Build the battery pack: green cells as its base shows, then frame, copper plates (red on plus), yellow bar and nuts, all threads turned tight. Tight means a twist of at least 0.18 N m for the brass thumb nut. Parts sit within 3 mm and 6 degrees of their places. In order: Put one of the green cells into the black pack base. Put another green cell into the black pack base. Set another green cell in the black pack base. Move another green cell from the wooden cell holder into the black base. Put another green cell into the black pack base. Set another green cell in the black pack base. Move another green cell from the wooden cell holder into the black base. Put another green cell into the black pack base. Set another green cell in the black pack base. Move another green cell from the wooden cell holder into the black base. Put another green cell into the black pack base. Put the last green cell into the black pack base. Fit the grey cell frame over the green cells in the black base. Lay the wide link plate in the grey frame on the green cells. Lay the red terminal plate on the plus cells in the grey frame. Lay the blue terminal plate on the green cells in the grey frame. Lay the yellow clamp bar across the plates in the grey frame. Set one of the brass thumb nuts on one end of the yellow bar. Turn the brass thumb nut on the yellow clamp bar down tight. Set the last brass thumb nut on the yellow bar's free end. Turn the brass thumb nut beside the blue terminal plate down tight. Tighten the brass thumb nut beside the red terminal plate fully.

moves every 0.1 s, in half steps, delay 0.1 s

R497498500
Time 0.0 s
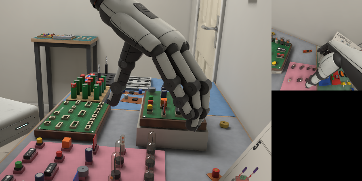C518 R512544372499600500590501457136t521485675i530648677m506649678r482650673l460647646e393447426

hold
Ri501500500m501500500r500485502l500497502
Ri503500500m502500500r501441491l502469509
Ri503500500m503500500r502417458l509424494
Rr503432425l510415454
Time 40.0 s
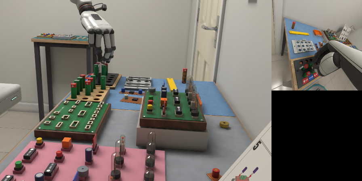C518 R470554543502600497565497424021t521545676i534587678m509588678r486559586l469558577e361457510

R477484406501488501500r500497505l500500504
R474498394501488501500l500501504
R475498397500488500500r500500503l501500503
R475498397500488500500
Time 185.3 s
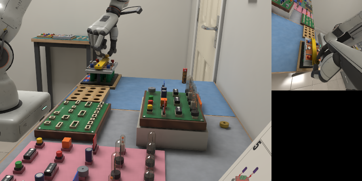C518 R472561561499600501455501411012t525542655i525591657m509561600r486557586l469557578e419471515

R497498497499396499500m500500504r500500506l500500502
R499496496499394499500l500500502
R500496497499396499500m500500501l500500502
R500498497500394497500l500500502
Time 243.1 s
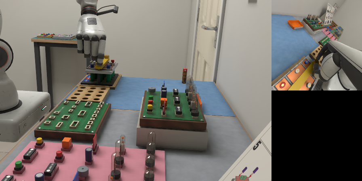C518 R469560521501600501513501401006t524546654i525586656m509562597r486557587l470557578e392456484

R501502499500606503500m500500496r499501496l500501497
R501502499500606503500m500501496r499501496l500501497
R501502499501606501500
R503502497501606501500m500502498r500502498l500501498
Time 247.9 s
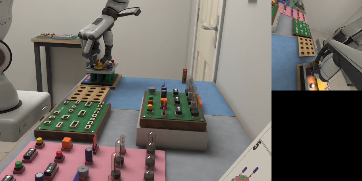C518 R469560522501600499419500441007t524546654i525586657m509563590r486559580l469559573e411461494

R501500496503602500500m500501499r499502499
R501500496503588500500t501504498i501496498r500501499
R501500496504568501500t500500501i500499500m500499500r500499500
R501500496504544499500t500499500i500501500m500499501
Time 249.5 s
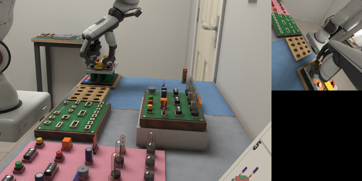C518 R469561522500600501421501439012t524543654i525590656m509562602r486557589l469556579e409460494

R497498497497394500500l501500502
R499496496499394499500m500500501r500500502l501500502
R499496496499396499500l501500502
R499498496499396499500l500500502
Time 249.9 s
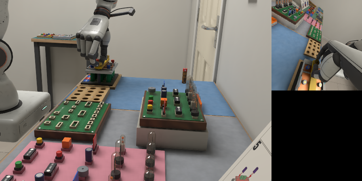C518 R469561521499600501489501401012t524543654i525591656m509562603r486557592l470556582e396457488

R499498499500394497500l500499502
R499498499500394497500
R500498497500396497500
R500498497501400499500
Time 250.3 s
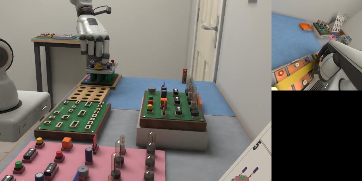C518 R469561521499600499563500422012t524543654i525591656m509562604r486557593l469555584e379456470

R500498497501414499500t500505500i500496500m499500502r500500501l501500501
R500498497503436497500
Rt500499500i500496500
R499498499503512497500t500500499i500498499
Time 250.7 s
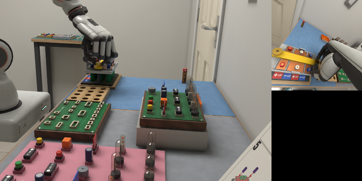C518 R469561521499600499595501469009t525545655i525589657m509561605r486557593l470555585e366460460

R499500499501550499500t500504498i501495497m500500496r500501497l500501497
R500500500500578500500t501508497i502492496r500500496l501500496
R500500500500594500500m500500495r500500496l501501496
R499500501499602501500t501508498i501493498m500500495r500500496l501501496
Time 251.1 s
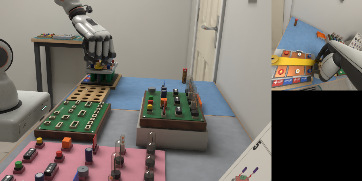C518 R469560521500600501574500433006t524546654i526586655m509562601r486557590l470556581e379456470

R500500503499606501500r500500496l501501496
R501502501500608503500t502509497m501500496r500501496l500501497
R503502500500606503500i501493497m501500496r499501496l500500497
R501502499500606503500m500500496r499501496l500501497
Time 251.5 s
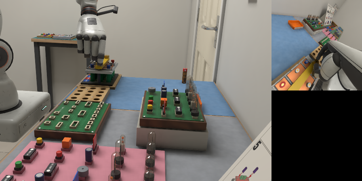C518 R469560521501600501504500400006t524547654i526586656m509562596r487558585l470557577e396457488

R501502499500606503500m500500496r499501496l500501497
R503502497501608501500
R503502497501608501500t502509496m500501497r500502498l500501498
R503502497501608501500
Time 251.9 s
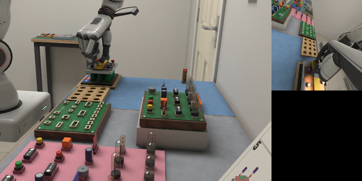C518 R469560522501600500432500427006t523546654i525586656m509562591r486558581l469558574e409460494

R504502496501604501500m500502498r500502499l500501499
R503502494503602500500
R503502494503588500500t502505499i501496499
R500500494503568500500t501500500i500499500m500499501r500499500
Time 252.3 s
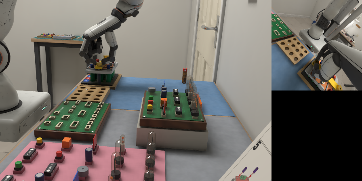C518 R469560522500600498401500486007t523546654i525586656m509564589r486560580l469559572e413461491

R500500494504540499500t501499500i500501500
R500502494504518499500t501498500i500502500
Rt501498500i500502500
Rt500498500
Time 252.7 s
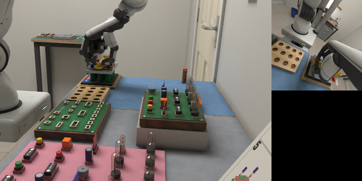C518 R469561522500600499402500520009t523545654i525588656m509563590r486559580l469559572e412460488

R499498499i500501500
R499498499500488500500
R499498499500470500500
R499500499500446500500i499501500m500499506r500499503l501498505
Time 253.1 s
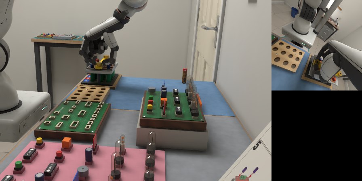C518 R469561522500600500401500514012t523543654i525589656m509563590r486559580l469559572e413460489

R499498499500422500500t501500500m500499508r500498509l500499505
R496498499499404499500m500500509l500499506
R496498499497396500500m499500509r500499504l500500504
R497500497497392500500r500500503
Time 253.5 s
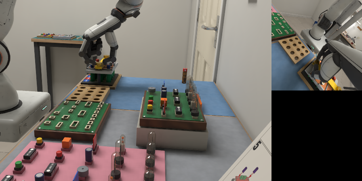C518 R469561522500600501407501464012t524543654i525590656m509562598r486557588l469558578e412461492

R499500499497392500500m500500503r500500503l500500502
R497498497499392499500m500500502l500500502
R499496496499392499500r500500503
R499498496499392499500l501499501
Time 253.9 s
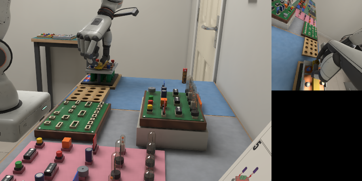C518 R469561522499600501463501407012t524543654i525591656m509561604r486557591l469558581e403458492

R500498497499392499500t500500501l501499501
R500498497500394497500
R499498499500392497500l501499501
R499498499500396497500t500501500
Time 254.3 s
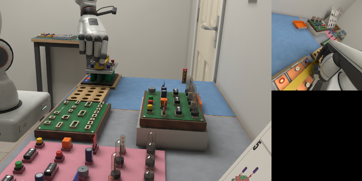C518 R469561521499600500542501409012t524542655i525591656m509561605r486557593l469557583e386456479

R500498497501400499500l500499501
R500498497503412497500t500505499i501495500m500501501l500499501
R500496497503432497500
R500496497503470497500t500499500i501495500
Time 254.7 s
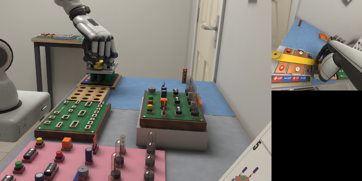C518 R469561521499600499595501467009t524544655i525589657m509561605r486557593l470555584e366460460

R499498499503514497500t500500499i500498499
R499500499501552499500t500504498i500496497m500500497r500501497l500501498
R499500499500580500500t501508497i501493496m500499495r500500496l501501496
R499500501500596500500i501492496r500500496
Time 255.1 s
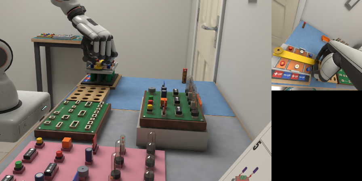C518 R469561521500600500591500459008t524545654i525588657m509562605r486557593l470556584e369459461

R499500501499604501500t501508497i501492497m500500495r500500496l501501496
R500500500499608501500m500500495r499500496l501501497
R501500501499610501500t501508497m500500496r499500496l501501497
R501500501500608503500t501509497i501492497m500500496r500501496l500501497
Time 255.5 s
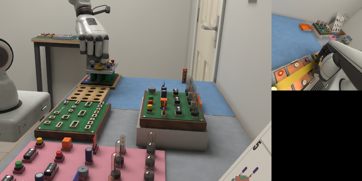C518 R469560521501600500537500407006t524546654i525586656m509561598r486557587l470557578e387456479

R503502500500608503500m500500496r500501496l500501497
R501502499500608503500m500500496r500501496l500501497
R501502499501610501500m500501496l500501497
R503502497501608501500r499502498
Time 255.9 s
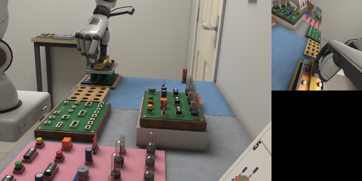C518 R469560522501600499458500409006t524546654i525586656m509561593r486558582l470558575e403458493

R503502497503608503500
R503502497504606501500m500502499r500502499
R501502496503602500500
R501502496503588500500t501505498i501496498m500501500
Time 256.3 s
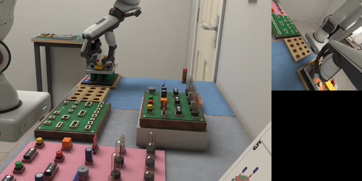C518 R469560522500600499405500468007t524546654i525586656m509563590r486560580l469559573e413461493

R503500494503568500500t501500500i500500501m500498501r500499500
R500500494503542500500t500499500i500501500m500498501
Rt501498500i500501500
R500500497504504499500t501498500i500502499
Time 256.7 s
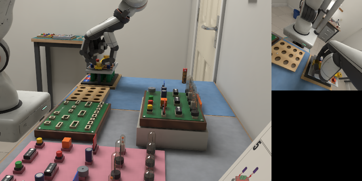C518 R469560522499600499402500520009t523545654i525587657m509562590r486559580l469559573e412460488

R500500497t501498500
Ri500502500
R499500499500490500500r499500501l500500501
R499498499500470500500m500499507r500499503l500499502
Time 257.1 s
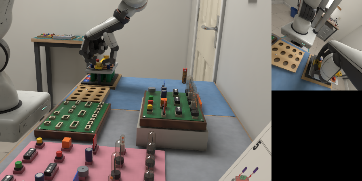C518 R470561522500600500402500520012t524543654i525589656m509562590r486559580l469559573e412460488

R499498499500444500500m500500509r500498508l501497507
R499498499500422500500m500500509l501498505
R497500500499404499500m500501508l501497505
R497500500499396499500r500500503l501498504
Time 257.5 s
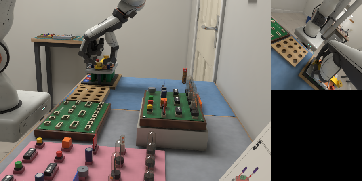C518 R469561522500600501404500473012t524542654i525590657m509562600r486557588l469556579e412461492

R497498497497392500500r500500503
R499498496497392500500m500500502r500500503l501500503
R499498496497392500500r500500503
R497498497499390499500r500500503l500501502
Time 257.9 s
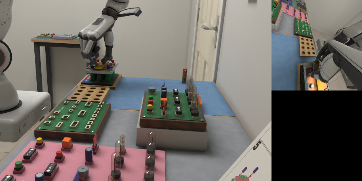C518 R469561522500600501444501417013t524542654i525590657m509562605r486557591l470554583e406459493

R499498499499392499500
R499498499499390499500
R500498497500392497500
R499498496500394497500
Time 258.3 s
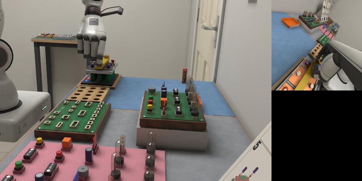C518 R469561521499600500523500403013t524542654i525590657m509562605r486557594l470555585e391456484

R500496497500396497500
R500498497501400499500
R500498497503412497500t500505501i500495500
R499496499503432497500
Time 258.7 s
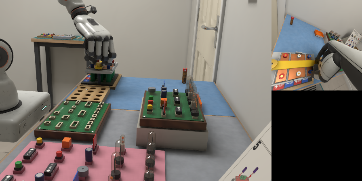C518 R469561521498600499585501447013t524542654i525590657m509562605r486557594l470555585e373458465

R499496499t500501500i500495500
R499498499503512497500t500501499i500497498r500500499
R500500500501552499500t500504497i501494496m500500496r500500496l500501497
R499500501500580500500t501508497i502491495m500499495l501501496
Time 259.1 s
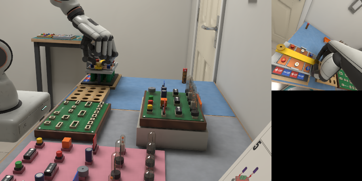C518 R469561521500600500595500470009t524544655i525588658m509562605r486557594l470555585e366460459

R499500501500596500500r500500496
R499500501500604500500t502508497i502492497m500500495r500500496l501501496
R501502501499608501500i501492497m500500495r500500496
R501502501499610501500t502508497m500500496r500501496l500501497
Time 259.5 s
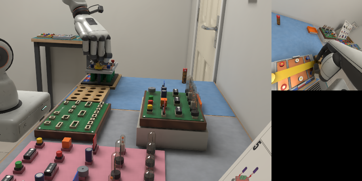C518 R469560521501600501556500417006t524546654i526585656m509561600r486557589l470557580e382456474

R501502501500610503500m500500496r500501496l500501497
R500502500500610503500m500500496r499501496l500501497
R501502499500608503500m500500496r499501496l500501497
R501502499500608503500m500501497l500501497
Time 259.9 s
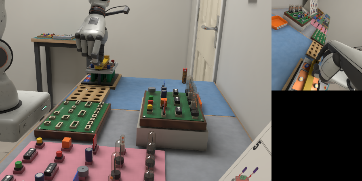C518 R469560522501600500477501403006t523546654i525585656m509561594r486558583l470558576e399457490

R503502497501608501500i501493497m500502498r500502498
R503504497501610501500
R503502497501606501500m500502498r500502498
R503502497503602500500
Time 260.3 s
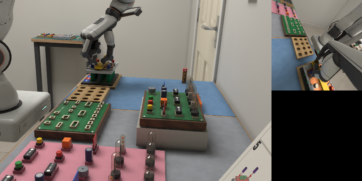C518 R469560522501600499414500449007t522546654i525585656m509563590r486560580l469559573e411461494

R503502494503590500500t502505499i501496499m500500499r500501500
R503502494503570500500t500499500i500499500m500499501r500499501
R501502496503542500500i500501500
R500504497503518500500t501498500i500501499
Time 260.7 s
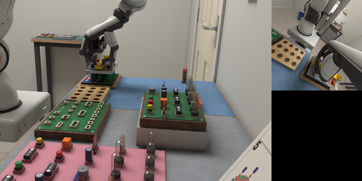C518 R469560522500600499401500513008t522546654i525586656m509564589r486560580l469559573e413460489

Rt501497500i500502499
Ri500502500
Rt500498500
R500498497501488499500t500500501
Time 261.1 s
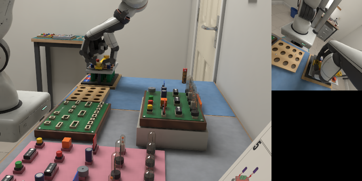C518 R470561522500600500402500520012t522542654i525588656m509563590r486559581l469559573e412460488

R499498496500468500500t500501500
R499500496500442500500t500501500
R497500497500418500500i499501500m500499503r500499503l500499502
R499500499499398499500t501500500m500499507r500498504l500500504
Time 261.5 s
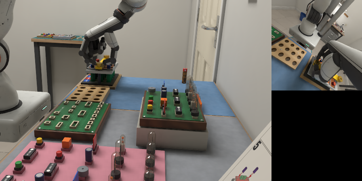C518 R470561521500600501401500489012t522543654i525589656m509563590r486559581l469559573e413461491

R499498499497388500500m500499507r500498504
R499498499497386500500i500501500m500499508r500498504l500500504
R499498499497384500500m500500506r500499503
R499498499497384497500t501500500r500500503
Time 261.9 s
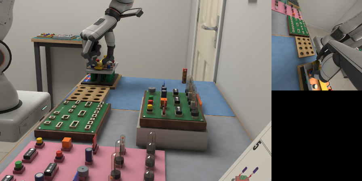C518 R470561521500600501433501426012t523543654i525590656m509562598r486557586l469559577e408460494

R499498499497384497500m500500503r500500503l501497504
R499498499499384499500r500500503l501498504
R499498499499384499500r500500503l501498503
R499496499500386497500r500500502l501500502
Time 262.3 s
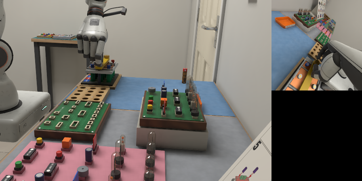C518 R470561521499600500514501401012t524543654i525590656m509561603r486556590l469556582e393456486

R499496499500394497500m500501501r500501502
R497498500500408497500l500500501
R497498500501428499500r499500501
R499498499501456499500m499500501r499500501
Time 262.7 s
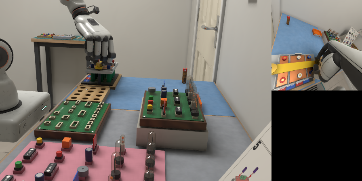C518 R470561521499600499580500440012t524543654i525590656m509562604r486557592l470556584e376457467

R500498497503480497500l500500501
Rm500500501r500500501
hold
hold
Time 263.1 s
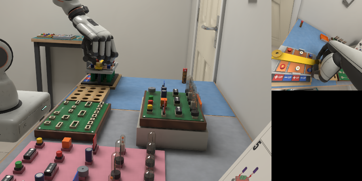C518 R469561521500600500591500458012t524543654i525590656m509562605r486557594l469556585e369459462

hold
hold
R501500499
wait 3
R501500499t500505500i500496500
hold
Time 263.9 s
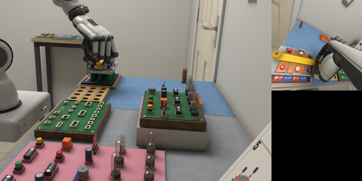C518 R470561521500600500591500458012t524543654i525590656m509562605r486557594l469556585e370459462

Rt500500501i500496500
Rt500502499i500498499
Rt501510496i502491496m500500497r500501497l501500497
R501500499500504500500t502518492i503484492m500499495r500500496l501501496
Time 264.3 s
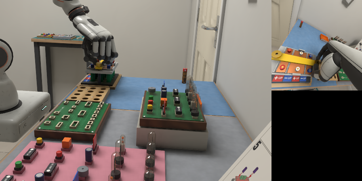C518 R470561521500600500591500458009t524545655i525588656m509562605r486557594l469556585e370459462

R501500499500520500500t502520491i503482491r500500496
R501500499500536500500t502521491i503482491m500500495r500500496l501501496
R501500499500540500500t504521490m500500495r500500496
R500500497499536501500m500500496r500501496l501501497
